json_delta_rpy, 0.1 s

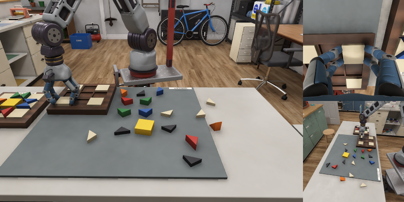R 646 -400 49, 0 0 -100, -26 -96 0, 52, tips 18 -34 147, 18 34 147, -18 34 146, -18 -34 147. Camera 1404 -242 443, -83 22 -50, 26 97 0

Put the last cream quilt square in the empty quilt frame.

{"arm": {"position": {"x": 0.0, "y": -0.3, "z": 0.2}, "rotation": {"roll": -0.2, "pitch": 0.0, "yaw": 0.0}, "grip": 0.42, "thumb": {"thumb_x": 0.0, "thumb_y": -1.5, "thumb_z": 0.0}, "index": {"index_x": 0.0, "index_y": 2.1, "index_z": 0.0}, "middle": {"middle_x": 0.0, "middle_y": 2.1, "middle_z": 0.1}, "ring": {"ring_x": 0.0, "ring_y": -2.0, "ring_z": 0.0}}}
